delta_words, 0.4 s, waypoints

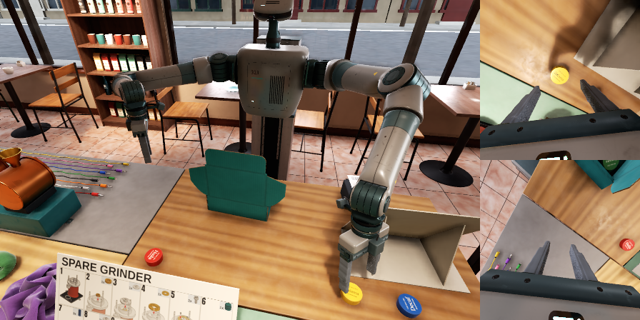R -369 544 847, 0 100 0, 27 0 -96, 49. L 319 660 402, 9 98 -15, 87 0 48, 98. Base. Camera 756, 0 56 83, 100 1 0

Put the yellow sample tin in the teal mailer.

R right 0 L right 1 down 78 away 3 tipaway 0 B500500500
